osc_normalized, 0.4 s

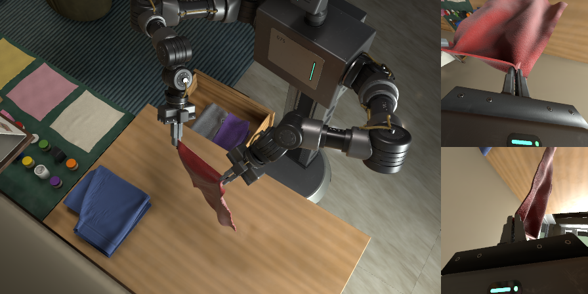R 615 -97 1300, 53 37 -76, -85 30 -44, 3. L 612 106 1301, 54 -36 -76, 19 93 -30, 4. Base. Camera 971 446 2482, -33 -32 -89, -66 75 -3

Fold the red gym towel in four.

[0.399, 0.067, 0.022, -0.114, -0.021, 0.071, 1.00, 0.330, 0.053, 0.018, 0.047, 0.010, 0.078, 0.94, 0.000, 0.000, 0.000]
